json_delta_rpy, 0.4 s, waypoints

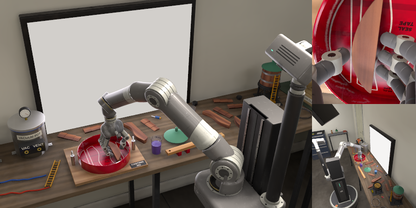R 381 -527 58, -8 0 -100, 100 4 -8, 45, tips 0 -35 176, 30 33 178, 0 33 178, -30 33 178. Base. Camera 755 953 1226, -32 -80 -51, -93 37 1

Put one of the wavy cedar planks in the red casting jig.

{"arm": {"position": {"x": 2.8, "y": 0.1, "z": 7.9}, "rotation": {"roll": -0.8, "pitch": 17.6, "yaw": 0.5}, "grip": 0.30, "thumb": {"thumb_x": 0.0, "thumb_y": -0.1, "thumb_z": 0.0}, "index": {"index_x": 0.0, "index_y": -0.1, "index_z": -0.1}, "middle": {"middle_x": 0.0, "middle_y": -0.1, "middle_z": -0.1}, "ring": {"ring_x": 0.0, "ring_y": 0.1, "ring_z": -0.1}}}
